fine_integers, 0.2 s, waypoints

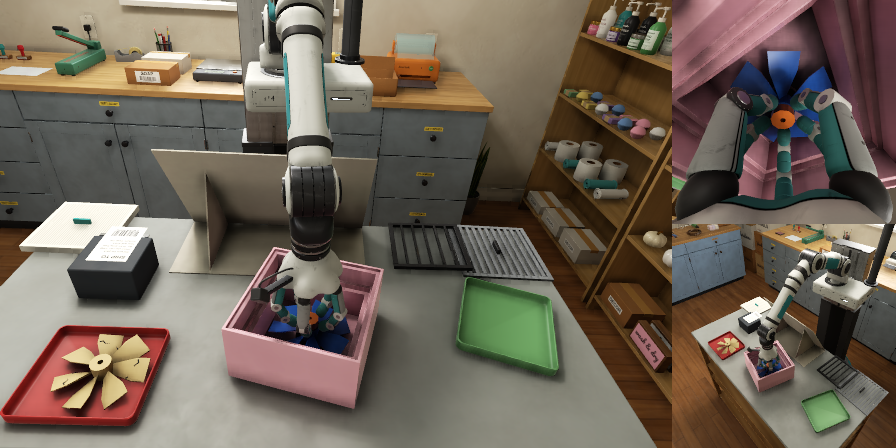R 718 12 61, 0 0 -100, -96 27 0, 35, tips 0 -25 147, 24 -7 146, 15 21 147, -15 20 146, -25 -8 146. Base. Camera 1216 -32 599, -82 13 -56, 13 99 5
71764,1191,6111,18979,-25024,-64,3459,0,-2542,14660,2431,-745,14644,1474,2056,14654,-1487,2032,14613,-2452,-817,14629,0,0,0

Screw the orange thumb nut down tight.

71799,1202,6158,19927,-24260,-57,3474,0,-2509,14658,2445,-742,14641,1421,2040,14653,-1500,2038,14609,-2425,-813,14623,-2,15,0
